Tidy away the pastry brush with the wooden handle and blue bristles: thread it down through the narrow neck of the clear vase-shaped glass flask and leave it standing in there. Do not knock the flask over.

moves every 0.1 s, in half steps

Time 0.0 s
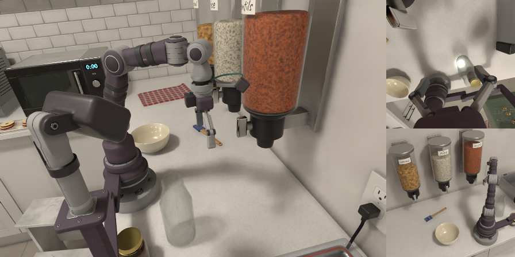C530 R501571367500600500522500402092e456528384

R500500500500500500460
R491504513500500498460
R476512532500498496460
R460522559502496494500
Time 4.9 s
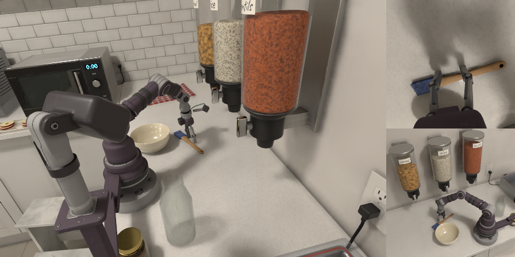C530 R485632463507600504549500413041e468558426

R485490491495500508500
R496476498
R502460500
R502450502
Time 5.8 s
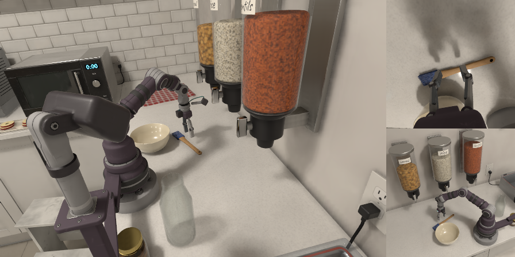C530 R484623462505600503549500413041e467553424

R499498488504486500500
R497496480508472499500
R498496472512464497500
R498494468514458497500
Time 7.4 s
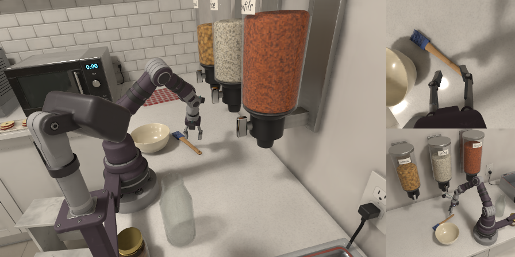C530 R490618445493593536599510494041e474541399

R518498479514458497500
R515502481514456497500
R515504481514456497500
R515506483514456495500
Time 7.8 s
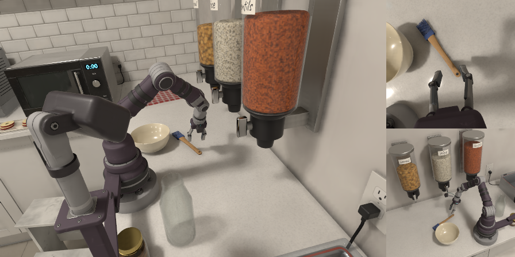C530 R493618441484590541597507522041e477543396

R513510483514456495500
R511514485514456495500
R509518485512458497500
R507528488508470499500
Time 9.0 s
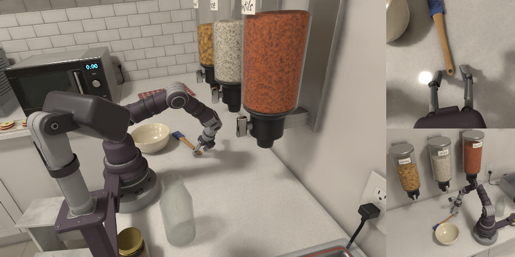C530 R495631437472586543584501554041e484556396

R500500500500500500460
hold
hold
hold
hold
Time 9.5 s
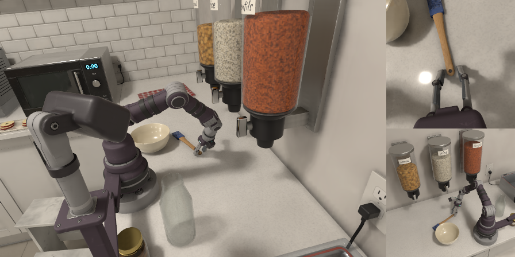C530 R495631437471586543584501555024e484556396

hold
hold
hold
hold
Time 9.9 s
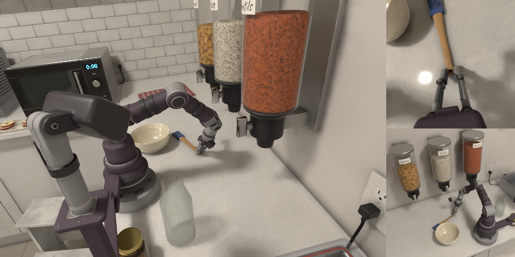C530 R495631438471586543584501555014e484556396

hold
R507480488494502498500
R514456475488506497500
R519426455476510496500
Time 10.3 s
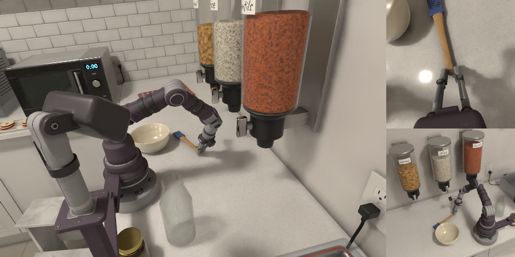C530 R497628436473587540585501553014e482553396

R520408441468512496500
R515398431460512493500
R511394427458514493500
R507394424458514493500
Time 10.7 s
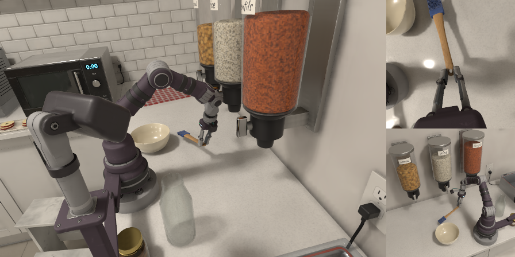C530 R500610424480595522589508545014e473540395

R505394422458514493500
R504396420458512493500
R502398420458512493500
R499402424460512493500
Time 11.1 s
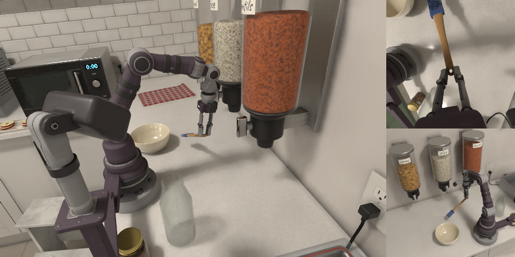C530 R501591410486599499593514535014e463532397

R497406428460512493500
R495410427462512493500
R493412427462512493500
R493410425462514493500
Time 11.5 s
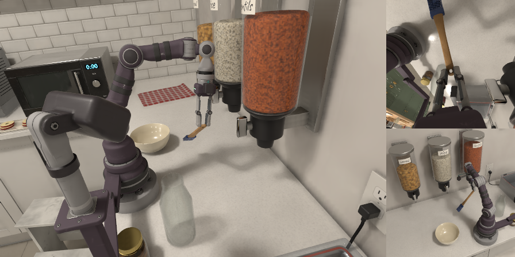C530 R500575396489597477596517524014e458530403

R492404421458514493500
R488400417456514495500
R484400415456514495500e517516521
R482402415458516495500
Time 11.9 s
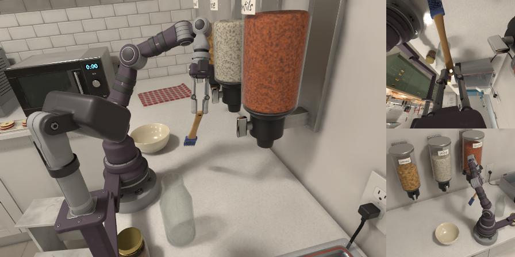C530 R498558382490589455598517511014e458532408

R478402412458518495500
R474404412458520495500
R466408411458522493500
R460420417460524493500
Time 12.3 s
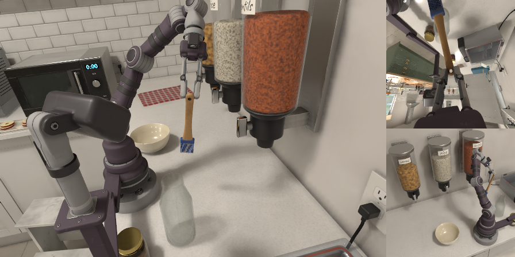C530 R494541366487576437599514496014e463533405

R453436429461524491500
R454458445463524491500
R456480465465520491500
R463494483470516494500
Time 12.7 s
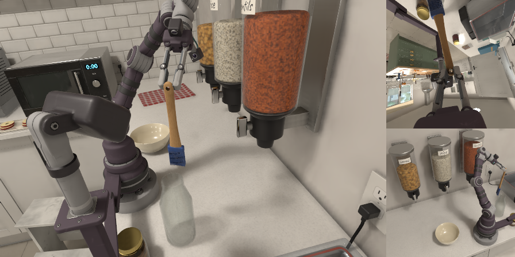C530 R486532355480561424598505479014e462534407

R472502494476510496500
R482504499484508497500
R492502501490504499500
hold
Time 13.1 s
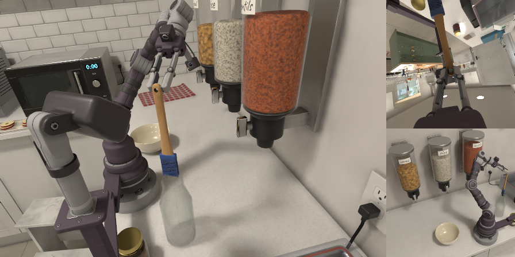C530 R482533354477553418596500473014e462537414

hold
hold
R500508498500500498500
R500518498
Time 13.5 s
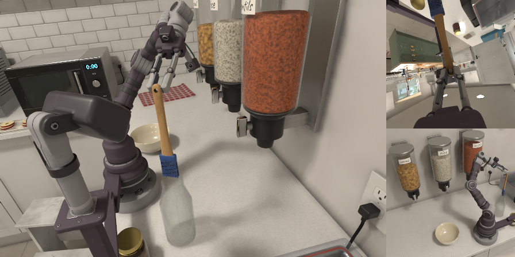C530 R482534354477552418596500473014e462538414

R500528500
R500536500
R500542500
R500548500
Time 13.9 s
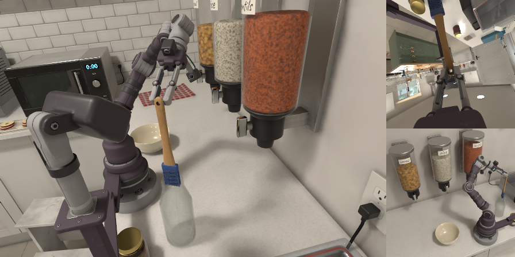C530 R482540354477552418596499473014e461540418

R500554502
R500558502502500500500
R500562500
R500568500
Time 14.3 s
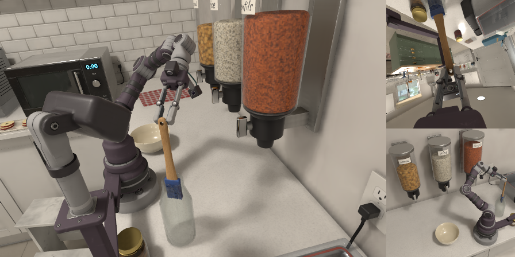C530 R482551354478552418596499473014e460543422

R500578500
R500590502
R500596502
R500596502
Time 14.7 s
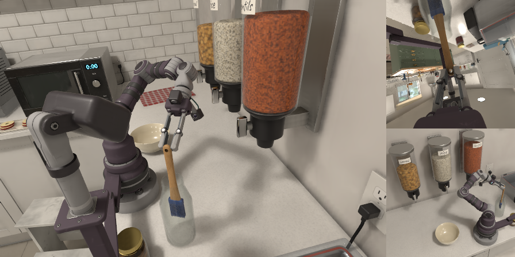C530 R482567354477552418596499473014e460548426

R500586500
R500574500
R500556500
R500540502
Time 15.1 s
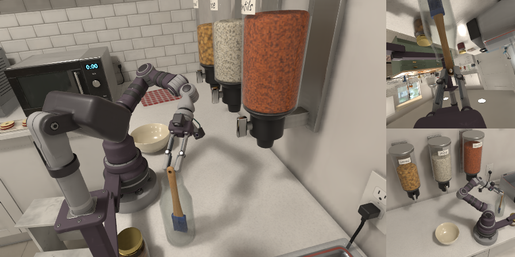C530 R482580354477553418596500473014e460550427

R500526502
R500516500
R500508500
hold
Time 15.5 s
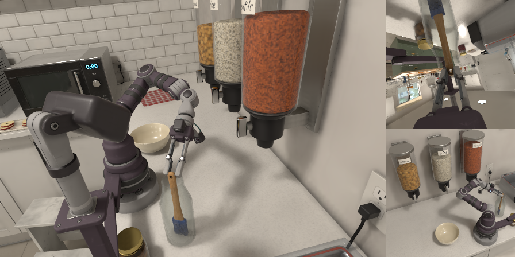C530 R482583354477553418596500473014e461551428

hold
hold
R500500500500500500526
hold
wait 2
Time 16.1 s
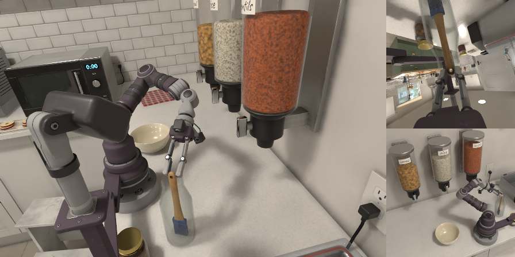C530 R482583354478553418596500473020e461551428

hold
hold
hold
hold
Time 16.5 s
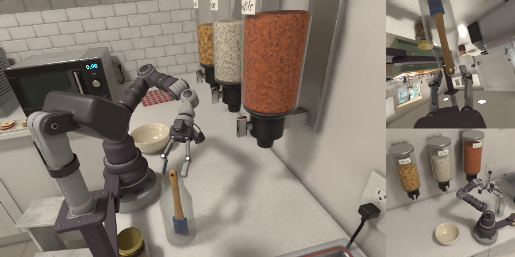C530 R482583354478553418596500473040e461551428

R500490500
R500474500
R502448502
R501420508
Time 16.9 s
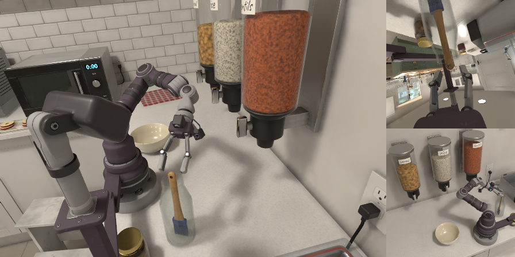C530 R482579354478553418596500473040e460550427

R503404512
R503404514
R503424512
R501456508
